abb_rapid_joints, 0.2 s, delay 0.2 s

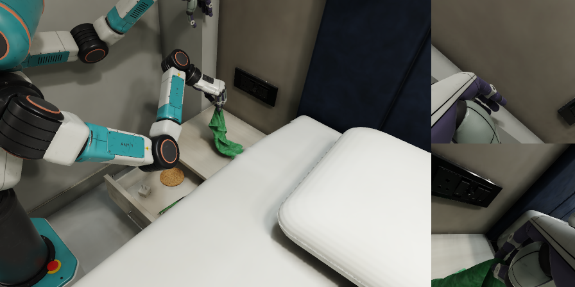R joints 70 9 -38 85 -17 -106 70, 747 -150 328, 14 -16 -98, 64 -73 22, 0, tips 16 44 121, 21 61 122, 4 52 124, -12 51 120, -28 53 107. L joints 98 1 -32 75 11 -92 31, 819 10 572, 26 0 -97, -97 0 -26, 60, tips 15 -10 122, 21 -85 123, 4 -85 123, -12 -86 120, -27 -87 105. Torso joints 36. Camera 28 -778 1035, 55 48 -69, 69 -73 4
T_ROB_R: MoveAbsJ [70.1,9.1,-37.7,85.5,-17.2,-105.8,70.0], vmax, fine, tool0;
T_ROB_R: g_MoveTo 0.0;
T_ROB_R: Set_thumb [16.4,44.1,121.5];
T_ROB_R: Set_index [21.0,60.8,121.7];
T_ROB_R: Set_middle [4.2,51.8,124.2];
T_ROB_R: Set_ring [-12.4,51.4,119.8];
T_ROB_R: Set_little [-28.0,53.3,106.9];
T_ROB_L: MoveAbsJ [97.9,0.6,-32.4,74.5,11.4,-91.7,31.0], vmax, fine, tool0;
T_ROB_L: g_MoveTo 60.2;
T_ROB_L: Set_thumb [15.0,-10.1,122.2];
T_ROB_L: Set_index [20.9,-85.2,122.9];
T_ROB_L: Set_middle [3.9,-85.2,123.0];
T_ROB_L: Set_ring [-12.4,-85.6,119.8];
T_ROB_L: Set_little [-27.5,-86.6,105.1];
Set_torso [35.9];

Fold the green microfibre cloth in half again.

T_ROB_R: MoveAbsJ [64.6,5.8,-42.0,84.3,-21.0,-101.7,74.1], vmax, fine, tool0;
T_ROB_R: Set_thumb [16.1,54.9,116.8];
T_ROB_R: Set_index [20.9,58.6,121.2];
T_ROB_R: Set_middle [4.7,44.7,120.8];
T_ROB_R: Set_ring [-12.4,51.5,119.8];
T_ROB_R: Set_little [-27.8,54.0,107.2];
T_ROB_L: g_MoveTo 60.3;
T_ROB_L: Set_thumb [15.0,-9.4,122.0];
T_ROB_L: Set_index [20.9,-84.9,122.6];
T_ROB_L: Set_middle [3.9,-85.4,123.0];
T_ROB_L: Set_ring [-12.6,-86.0,119.9];
T_ROB_L: Set_little [-27.6,-86.1,105.3];
